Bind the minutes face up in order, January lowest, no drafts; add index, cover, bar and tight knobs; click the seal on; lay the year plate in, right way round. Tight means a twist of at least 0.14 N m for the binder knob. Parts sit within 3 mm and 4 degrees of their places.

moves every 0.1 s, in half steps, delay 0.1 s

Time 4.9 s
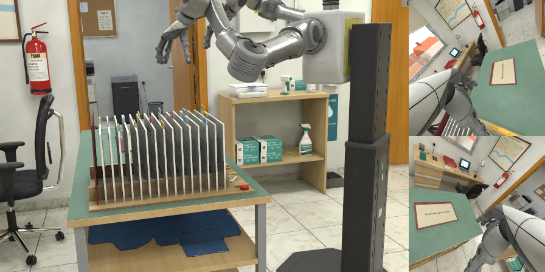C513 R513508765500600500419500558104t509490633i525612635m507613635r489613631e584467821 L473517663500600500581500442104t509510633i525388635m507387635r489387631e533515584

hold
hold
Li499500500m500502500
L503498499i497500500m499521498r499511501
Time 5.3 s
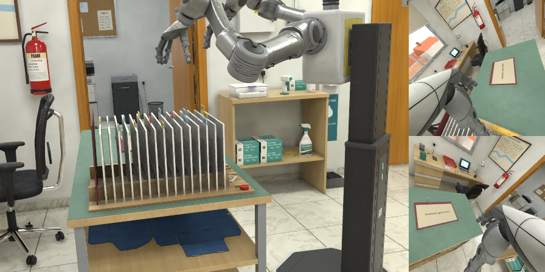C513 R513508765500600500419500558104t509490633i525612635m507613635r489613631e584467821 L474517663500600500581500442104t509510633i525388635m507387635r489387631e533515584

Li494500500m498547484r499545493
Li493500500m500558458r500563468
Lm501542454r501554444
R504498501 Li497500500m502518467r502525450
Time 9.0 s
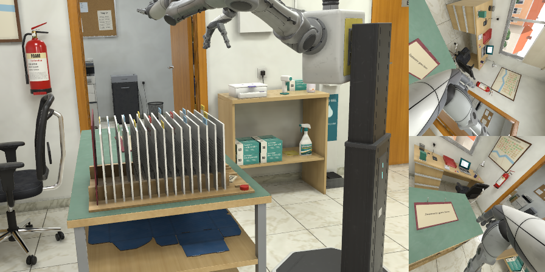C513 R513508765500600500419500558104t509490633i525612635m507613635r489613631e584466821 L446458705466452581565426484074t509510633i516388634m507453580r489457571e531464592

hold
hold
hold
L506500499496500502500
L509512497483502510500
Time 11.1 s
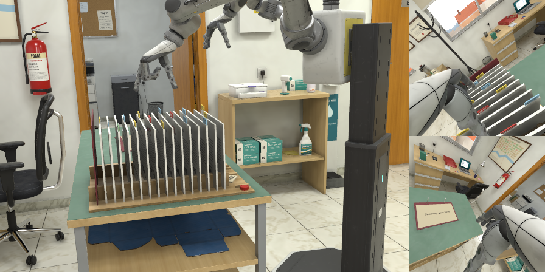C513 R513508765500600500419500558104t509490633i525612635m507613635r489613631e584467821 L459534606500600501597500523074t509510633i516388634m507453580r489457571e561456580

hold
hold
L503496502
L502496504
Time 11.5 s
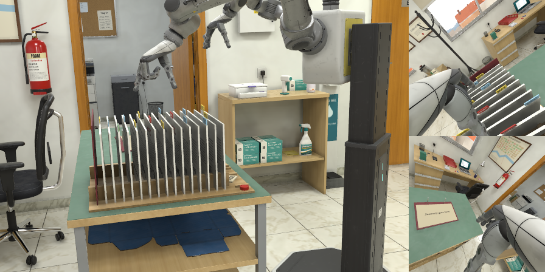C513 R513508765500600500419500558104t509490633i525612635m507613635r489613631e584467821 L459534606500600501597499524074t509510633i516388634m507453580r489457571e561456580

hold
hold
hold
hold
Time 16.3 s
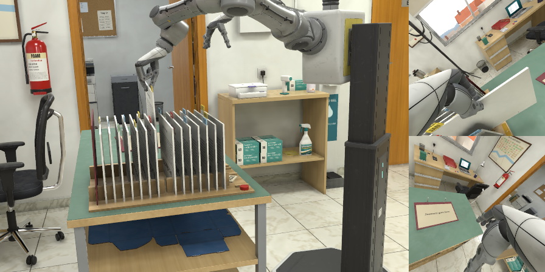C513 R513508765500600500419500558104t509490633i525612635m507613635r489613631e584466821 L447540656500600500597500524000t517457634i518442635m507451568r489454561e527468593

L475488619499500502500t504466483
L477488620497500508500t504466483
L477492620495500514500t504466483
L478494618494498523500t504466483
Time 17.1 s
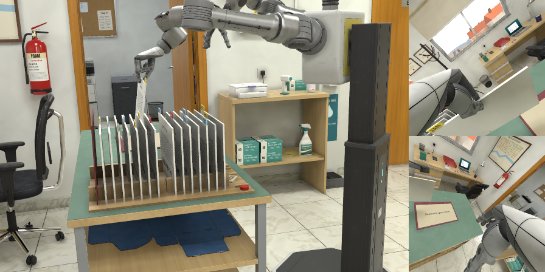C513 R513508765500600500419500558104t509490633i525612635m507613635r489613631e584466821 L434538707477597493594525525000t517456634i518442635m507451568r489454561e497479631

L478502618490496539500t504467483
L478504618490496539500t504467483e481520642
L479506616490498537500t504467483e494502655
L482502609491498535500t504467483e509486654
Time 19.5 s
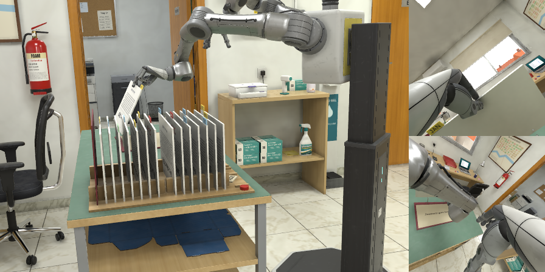C513 R513508765500600500419500558104t509490633i525612635m507613635r489613631e583466821 L420551754428565477562576520000t518455633i518441636m507451568r489454561e499483706

L561542517495500511500t503470485e518544541
L565542518494500513500t503469485e527540552
L561542517495500514500t503469484e533542559
L555542518497500515500t503468484
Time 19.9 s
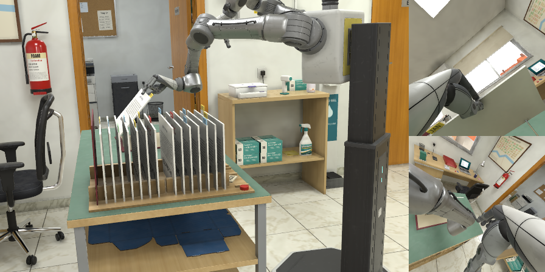C513 R513508765500600500419500558104t509490633i525612635m507613635r489613631e583466821 L431560758422558476555582517000t517456634i518442636m507451568r489454561e502490714

L550550519495498514500t503467483
L544550520497498512500t503467483
L540554520497500512500t503467483e545574548
L535556516495500514500t503467483e550580544
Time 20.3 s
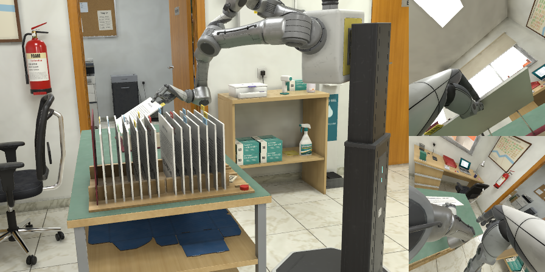C513 R513508765500600500419500558104t509490633i525612635m507613635r489613631e583466821 L440571762417549474547587515000t517457634i518443635m507451568r489454561e509501723

L528560512497500512500t503466483i507534480e547588530
L518560505496500509500t503466483
L509546501497500508500t504465482
L504522498t504465482
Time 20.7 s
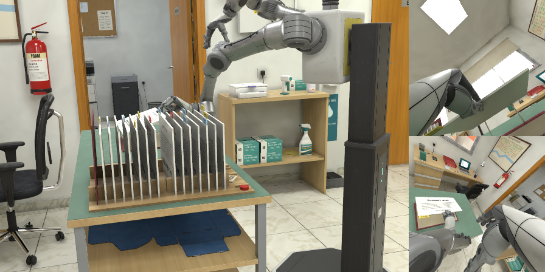C513 R513508765500600500419500558104t509490633i525612635m507613635r489613631e583466821 L444584764413541472539591513000t517458634i518444635m507451568r489454561e519518730

L501502498500502500500t504465483
Lt504465483
Lt504465482
L504500498501500498500t502481493i503517492
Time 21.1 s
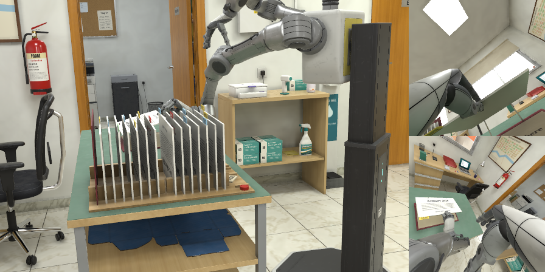C513 R513508765500600500419500558104t509490633i525612635m507613635r489613631e583466821 L444586764412540472538592512000t517459634i518444635m507451568r489454561e521522731

L509506501t500499500i500499500
L509518501501500496500t500501500
L501530498502500489500
L499530497505500486500t500500499i499500500
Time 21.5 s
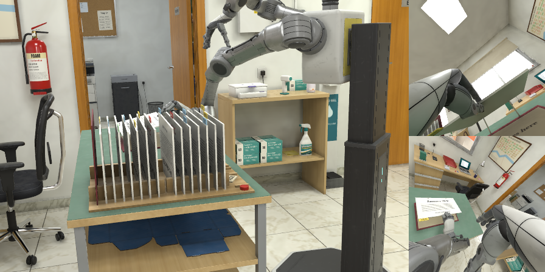C513 R513508765500600500419500558104t509490633i525612635m507613635r489613631e583466821 L445589765414542472540591513000t516461635i518442635m507451568r489454561e521524731

L507518500506502485500i499499500
L507508500506502485500t500502499i499495500m500500501
L498506496504500483500t500502499i500494500m500499504r500502505
L493518496503500485500t500502499i499494500m500500505r500503507
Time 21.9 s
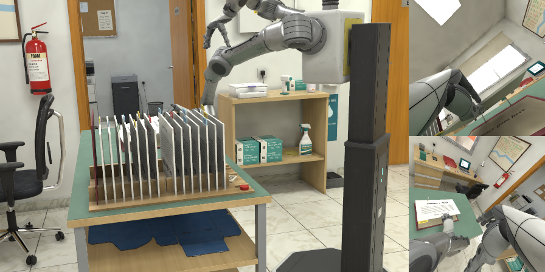C513 R513508765500600500419500558104t509490633i525612635m507613635r489613631e583466821 L445594765419552475550585516002t516464634i517440635m507451569r489454561e520524730

L498536496503500488500m500502508r500503507
L502552497504500491500m500502506r500501506
L503554499503500492500t501497500m500500504
L517542504503500492500m500500502
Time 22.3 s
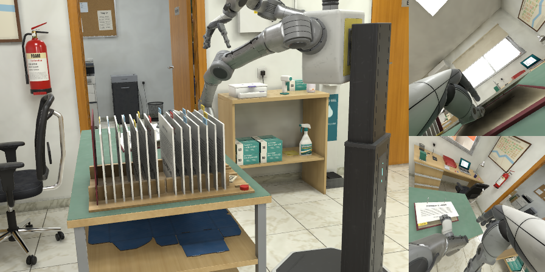C513 R513508765500600500419500558104t509490633i525612635m507613635r489613631e583466821 L445604765424560476557580518007t516467634i517435635m507453577r489457570e521528728

L540518508504502491500t501496500m500500502
L558494508505500489500t500501500i500502500m500500503r500500501
L560474497506498485500t501494498i501506498m500500501r500499500
L544458472508494481500t500492498i501508498m500500498r500499498
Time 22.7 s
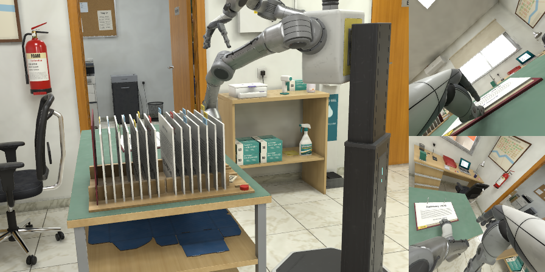C513 R513508765500600500419500558104t509490633i525612635m507613635r489613631e583466821 L453607766428566478563575520004t516465634i517436635m507453580r489457571e522528729

L512444436511490481500t500498501i500500501m500500501r501500500
L489438410511486481500t499497500i500502500m500500501
L483436401510486478500t501488496i502512496m500500498r500500498e425414415
L483434401510486478500t500499500i500501500m499500500r500500501
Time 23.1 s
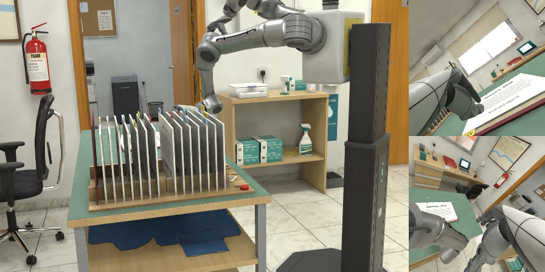C513 R513508765500600500419500558104t509490633i525612635m507613635r489613631e583466821 L456596752440577479571564530000t517459634i518441634m507453580r490457571e507508720

L483434401510486478500t499504501i499494502m500500501
L483434401509484480500m500500502r500500502
L483436401509484480500
L481436403511486481500
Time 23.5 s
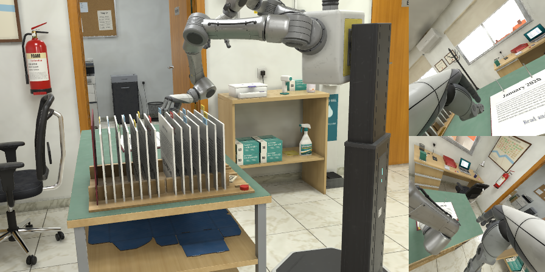C513 R513508765500600500419500558104t509490633i525612635m507613635r489613631e584466821 L452583731454587481576549542000t517461634i517438635m507453580r490457571e495490698

L481436403512486479500
L483436401510486478500
L483436401509486480500
L483436401511486481500
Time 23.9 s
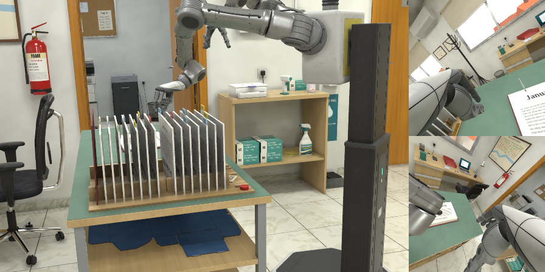C513 R513508765500600500419500558104t509490633i525612635m507613635r489613631e584466821 L449570710470594485578533553000t517461634i517438636m507453580r489457571e491474672

L483438404511488481500
L484440402511490481500
L484444399510492482500
L486450396507494483500
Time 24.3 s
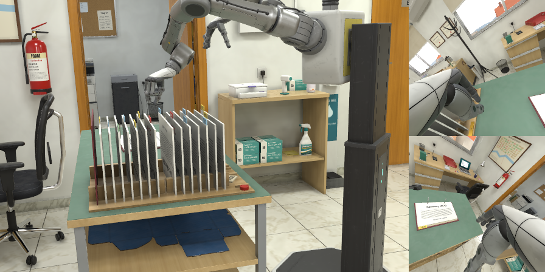C513 R513508765500600500419500558104t509490633i525612635m507613635r489613631e584466821 L445558689485598491577518561000t517461634i517438636m507453580r489457571e496464645

L489456396506498485500
L490462394506502487500
L491470392507506490500
L493476389506508492500
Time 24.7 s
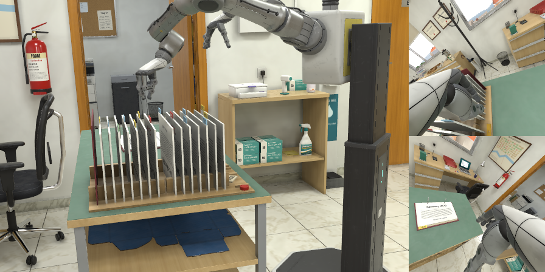C513 R513508765500600500419500558104t509490633i525612635m507613635r489613631e584466821 L443549667495600496578506562000t517461634i517438636m507453580r489457571e506462621

L494480387504510491500
L494484387504514493500
L495488390503516495500
L496490388502516497500
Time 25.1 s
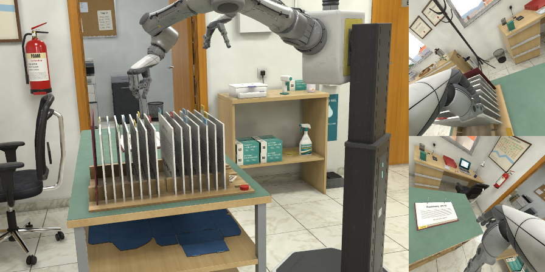C513 R513508765500600500419500558104t509490633i525612635m507613635r489613631e584466821 L441546642502600500584499555000t517461634i517438636m507453580r489457571e520465601

L496490388502516497500
L499492388502518497500
L500496389502520497500
L501506395502522501500e544516467
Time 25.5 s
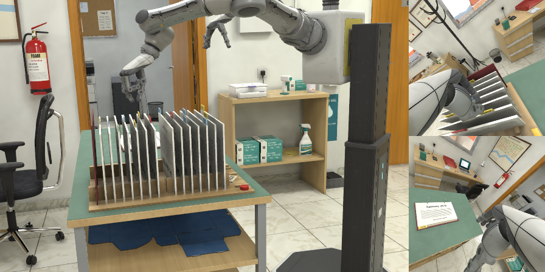C513 R513508765500600500419500558104t509490633i525612635m507613635r489613631e584467821 L440545618505600501590495543000t517461634i517438636m507453580r489457571e533468588

L505522407500524507500e539520471
L511530430499524509500e532516478
L513528456497518508500e521508487
L510518478498510506500e509506494
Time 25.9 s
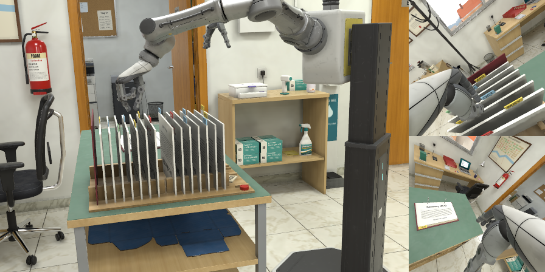C513 R513508765500600500419500558104t509490633i525612635m507613635r489613631e584466821 L440550599502600500596498527000t517461634i517438636m507453580r489457571e543472582

hold
hold
hold
hold
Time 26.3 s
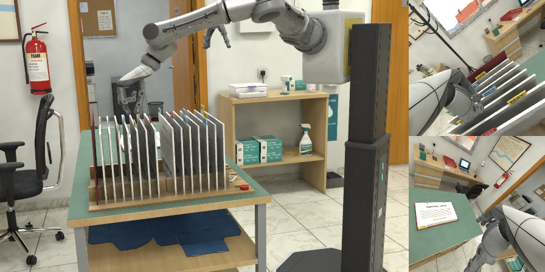C513 R513508765500600500419500558104t509490633i525612635m507613635r489613631e584467821 L441552598500600500597500524000t517461634i517438636m507453580r489457571e545473580

L503518499500502500500
L502538501e474486516
L502542501e469484520
L503536502e473488518
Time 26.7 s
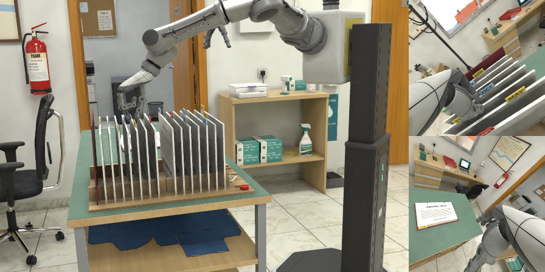C513 R513508765500600500419500558104t509490633i525612635m507613635r489613631e584466821 L441557598500600500597500523000t517461634i517438636m507453580r489457571e543472582

L503524502e478492514
L503512502t500499500i500502500
Lt501496500i501505500
hold
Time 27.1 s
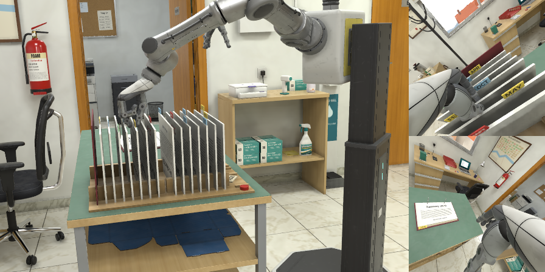C513 R513508765500600500419500558104t509490633i525612635m507613635r489613631e584466821 L441562598500600500597500523000t517461634i517439636m507453580r489457571e540470584

L503500502i501505500
Lt500494498i501507497
L504498501t502481492i504521490m500500497r500500497
Lt504468484i506531482
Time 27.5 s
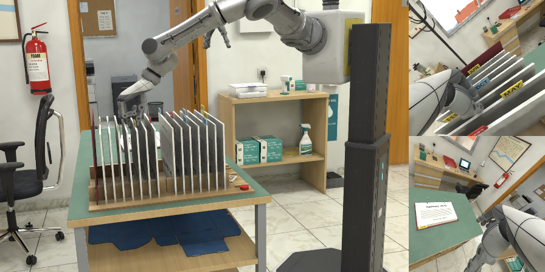C513 R513508765500600500419500558104t509490633i525612635m507613635r489613631e584467821 L440563598500600500597500523000t517459634i518442636m507453580r489457571e539470584

Lt504466483i507533481m500500496r500500497
Lt504467483m500500497r500500497
Lt504467483m500500497r500500497
L504488501t504467483m500500497r500500497
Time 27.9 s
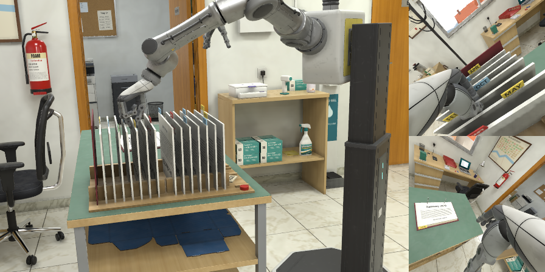C513 R513508765500600500419500558104t509490633i525612635m507613635r489613631e584466821 L440563598500600500597500523000t517457633i518443635m507453575r489456567e539470584

L504460501t504467483m500500497r500500497
L504430505t504467483m500500497r500499497
L500410524t504467483m500500497r500499497
L495410547t504467483m500500497
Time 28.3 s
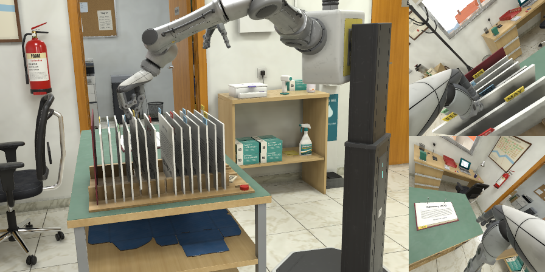C513 R513508765500600500419500558104t509490633i525612635m507613635r489613631e584466821 L440553598500600500597500524000t517457633i518443635m507453572r489456563e543470582

L485436579t504467483m500500497r500499498
L477470605t504467483m500499498
L475486616500500500500t504467483m500499498r500499499
L475488616t504467483r499499499
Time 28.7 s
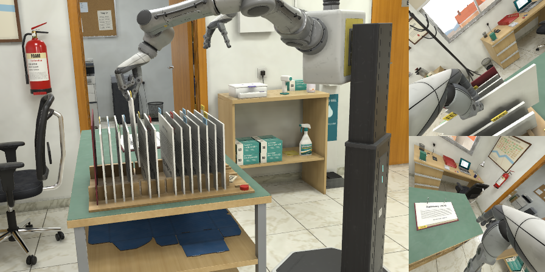C513 R513508765500600500419500558104t509490633i525612635m507613635r489613631e584467821 L436543616500600500597500524000t517457633i518443635m507452568r489455561e539468585

L479486614t504467483
L480484615t504467483
L480486615t504467483
L477486615t504468483e431486574
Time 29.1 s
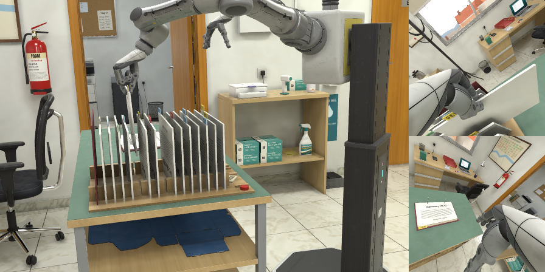C513 R513508765500600500419500558104t509490633i525612635m507613635r489613631e584466821 L430541641500600500597500524000t517457633i518443635m507451568r488454560e526467595

L477486615t504467483
L477484615t504468483
L483488614498500506500t504468484
L490490614497500512500t504468484
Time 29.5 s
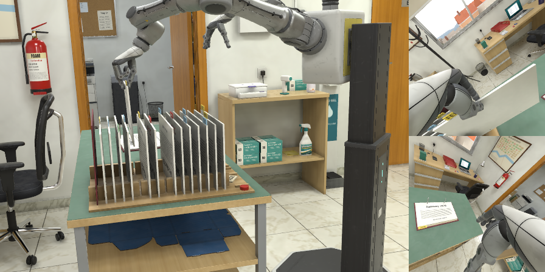C513 R513508765500600500419500558104t509490633i525612635m507613635r489613631e584466821 L424539666500600500597500524000t517457633i518443635m507451568r488454560e512465610

L498492617495500521500t504468484
L504496619495498525500t504468483
L506498620493498529500t504468483
L508500619490498532500t504468484e460496616
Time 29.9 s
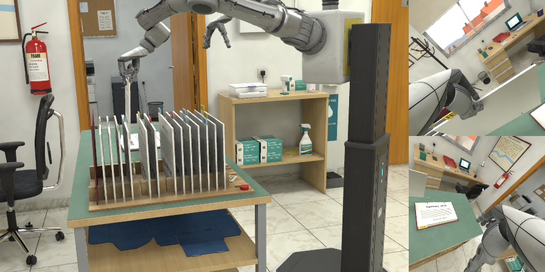C513 R513508765500600500419500558104t509490633i525612635m507613635r489613631e584466821 L422538691485599496596516524000t517457633i518443635m507451568r488454560e502463627

L508500619489498534500t504468484
L508500619491498535500t504468484
L511502619492496533500t504468484
L511502616492496533500t504468484
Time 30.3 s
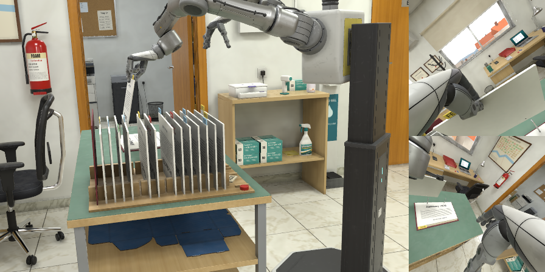C513 R513508765500600500419500558104t509490633i525612635m507613635r489613631e584466821 L422539717462592489588540524000t517457633i518443635m507451568r488454560e495463652

L509502615490498532500t504468484
L508502612490498532500t504468484
L507502599491498530500t504468484i507534480
L508502585494498527500t503469484
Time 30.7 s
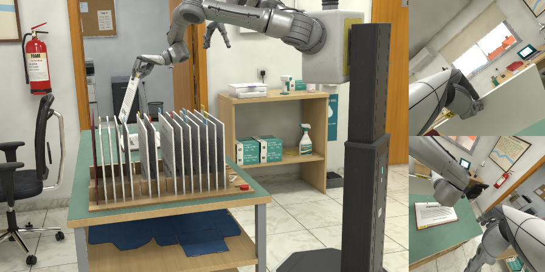C513 R513508765500600500419500558104t509490633i525612635m507613635r489613631e584466821 L422540741442580482576560523000t517457633i518442635m507451567r488454560e493469680

L508508563494498523500t503469484
L507516543495500518500t503469484
L506522523495500514500t503469484e515534553
L505522511498500511500t503469484e512528542
